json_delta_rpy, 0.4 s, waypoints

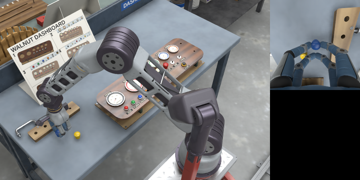R 775 272 54, 0 -1 -100, 100 -3 0, 20, tips 18 -15 146, 18 21 146, -18 6 146, -18 -3 146. Base. Camera 0 625 1184, 46 -48 -74, -72 -69 0

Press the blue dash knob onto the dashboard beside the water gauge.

{"arm": {"position": {"x": -24.3, "y": -151.1, "z": 55.8}, "rotation": {"roll": 0.2, "pitch": 0.0, "yaw": -13.3}, "grip": 0.04, "thumb": {"thumb_x": 0.0, "thumb_y": 23.1, "thumb_z": -11.7}, "index": {"index_x": 0.0, "index_y": -34.1, "index_z": -16.8}, "middle": {"middle_x": 0.0, "middle_y": -31.2, "middle_z": -21.3}, "ring": {"ring_x": 0.0, "ring_y": 33.1, "ring_z": -23.5}}, "base": {"forward": 0.0, "left": -0.1, "turn_left": 0.0}}
